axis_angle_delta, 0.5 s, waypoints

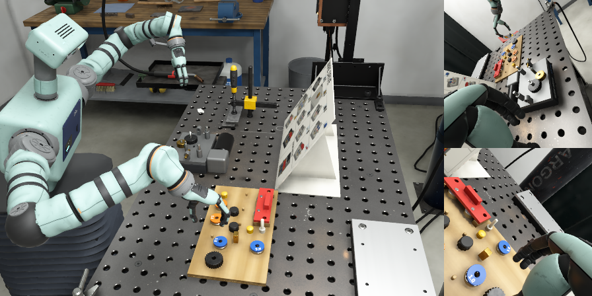R 576 -399 120, -1 0 -100, 99 -11 -1, 53, tips 13 7 104, 18 72 106, 3 72 105. L 467 247 193, 0 0 -100, -36 93 0, 35, tips 13 -16 104, 18 -63 105, 3 -63 105. Camera 640 -1135 814, -2 83 -55, 100 -1 -5

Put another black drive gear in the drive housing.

right position: 0.6 -3.8 -4.3; rotation: -0.51 -0.76 0.40 0.8; gripper: 5.3; thumb: 0.0 0.0 0.0; index: 0.0 0.0 0.0; middle: 0.0 -0.1 0.0
left position: 0.0 0.0 0.0; gripper: 3.5; thumb: 0.0 0.0 0.0; index: 0.0 0.0 -0.1; middle: 0.0 0.0 0.0
